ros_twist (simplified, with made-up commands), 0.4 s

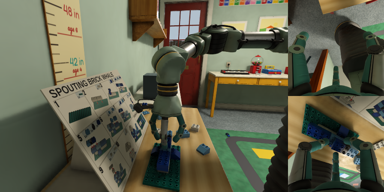R 600 -80 70, -1 2 -100, -27 -96 -2, 46, tips 0 -29 146, 28 16 147, -28 16 147. L 345 113 325, 0 0 -100, 10 -100 0, 142, tips 0 82 147, 71 -41 147, -71 -41 147. Base. Camera 676 350 334, -1 -96 -27, -100 1 0

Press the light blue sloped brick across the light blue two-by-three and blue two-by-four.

right_twist: {linear: {x: -0.055, y: -0.011, z: 0.065}, angular: {x: 0.00, y: 0.00, z: -0.36}}
right_gripper: {position: 0.046}
right_thumb: {thumb_x: 0.000, thumb_y: -0.002, thumb_z: 0.001}
right_index: {index_x: 0.000, index_y: 0.000, index_z: 0.000}
right_middle: {middle_x: 0.000, middle_y: 0.000, middle_z: 0.000}
left_twist: {linear: {x: 0.000, y: 0.000, z: 0.000}, angular: {x: 0.00, y: 0.00, z: 0.00}}
left_gripper: {position: 0.142}
left_thumb: {thumb_x: 0.000, thumb_y: 0.000, thumb_z: 0.000}
left_index: {index_x: 0.000, index_y: 0.000, index_z: 0.000}
left_middle: {middle_x: 0.000, middle_y: 0.000, middle_z: 0.000}
cmd_vel: {linear: {x: 0.000, y: 0.000}, angular: {z: 0.000}}
